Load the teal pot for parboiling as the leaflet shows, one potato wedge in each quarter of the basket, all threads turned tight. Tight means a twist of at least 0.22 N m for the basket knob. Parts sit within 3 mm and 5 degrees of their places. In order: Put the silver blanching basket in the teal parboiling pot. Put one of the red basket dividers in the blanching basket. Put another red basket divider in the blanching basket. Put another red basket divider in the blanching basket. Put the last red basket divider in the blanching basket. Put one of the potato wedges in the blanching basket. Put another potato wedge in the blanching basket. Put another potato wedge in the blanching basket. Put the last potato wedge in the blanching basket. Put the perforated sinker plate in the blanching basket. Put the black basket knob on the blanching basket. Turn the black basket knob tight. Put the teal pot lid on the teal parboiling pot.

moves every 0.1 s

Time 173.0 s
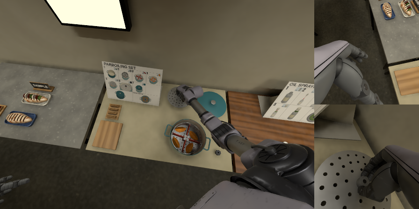C566 R545722373500600500449500586018t515526624i522560626m505559625r489540561l473538555e576646280 L383622239540586532590456506096t515512623i526395624m505394625r484394622l460398603e396555142 E465566

R494458495500497500500t502518495m500493497r500500497l500500498
R485458486500492500500t502520494i499490496m500492496r500501497l500501498
R476462477499487500500t502522493i499488496m500491496r500501497l500501498
R471465471499484500500t502523493l500501498
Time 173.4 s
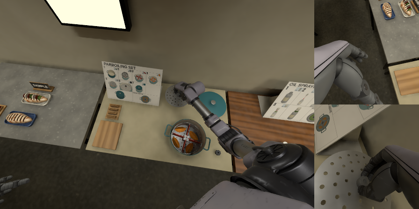C566 R538705366501600500438500579017t514527624i522560626m505559625r488541557l473539553e583647274 L383622239540586532590456506096t515512623i526395624m505394625r484394622l460398603e396555142 E465566

R470466471499484500500r500501499l500501498
R469466470499484501500t503522493i499487495m500490495r500501499
R471470473499485501500
R477475478500487500500
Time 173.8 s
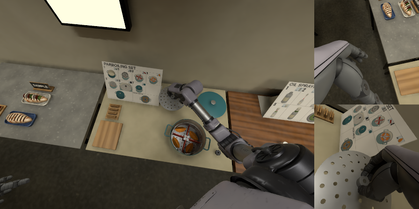C566 R525691354501600500422500563017t515527624i522560626m505558625r488542556l472540551e583648269 L383622239540586532590456506096t515512623i526395624m505394625r484394622l460398603e396555142 E465566

R483482485500490500500
R491490492
hold
hold
hold
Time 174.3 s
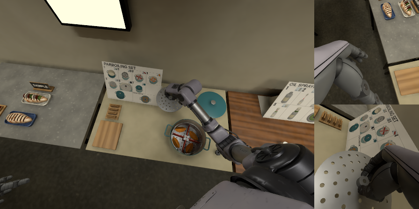C566 R522688351501600500418500558017t515527624i522560626m505558625r488542556l472540551e581649268 L383622239540586532590456506096t515512623i526395624m505394625r484394622l460398603e396555142 E465566

B500501499
B498506492
B493516480
R499500498 B489527465
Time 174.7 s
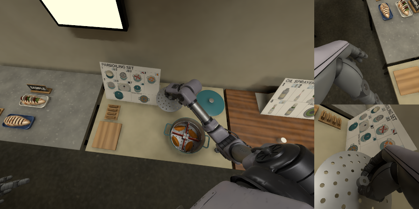C567 R522688343501600500419500559017t515527624i522560626m505558625r488542556l472540551e580649261 L382623233541586531590456504096t515512623i526395624m505394625r484394622l460398603e395555136 E465566

B485537451
B483545441
B481552434
Rt502522493m500491496r500501500l500501500 B480555429
